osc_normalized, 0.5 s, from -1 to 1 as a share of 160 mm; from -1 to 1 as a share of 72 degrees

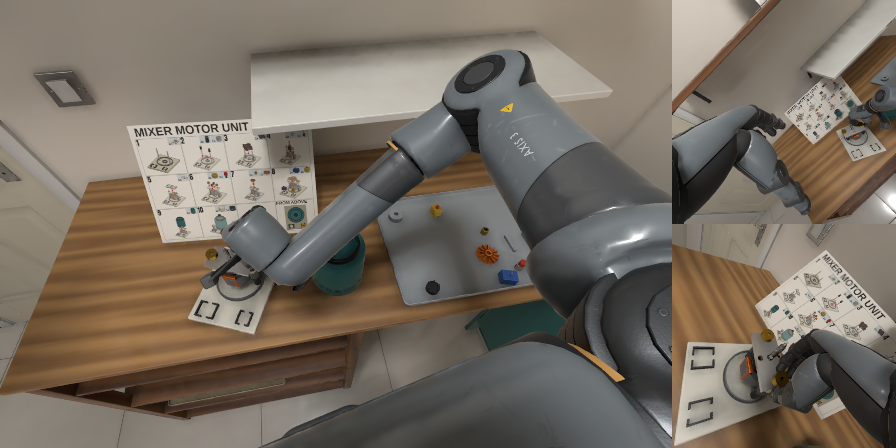R 487 44 1028, 0 -1 -100, 96 29 0, 21, tips 17 28 123, 25 64 125, 6 65 124, -13 40 66. L 390 327 1487, 0 1 -100, -94 34 0, 96, tips 17 13 122, 29 -106 123, 6 -107 125, -18 -107 121. Base. Head -20 54. Camera 119 -26 1590, 56 -20 -80, -34 -94 0

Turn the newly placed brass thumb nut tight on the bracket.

[0.008, 0.001, 0.002, 0.000, -0.007, -0.669, 0.96, 0.010, 0.059, -0.017, -0.007, -0.042, -0.015, 0.000, -0.031, -0.007, 0.000, 0.000, -0.022, 0.000, 0.000, 0.000, 0.000, 0.000, 0.000, -1.00, 0.000, 0.000, 0.000, 0.000, 0.000, 0.000, 0.000, 0.000, 0.000, 0.000, 0.000, 0.000, 0.000, 0.000, 0.000, 0.000, 0.000]
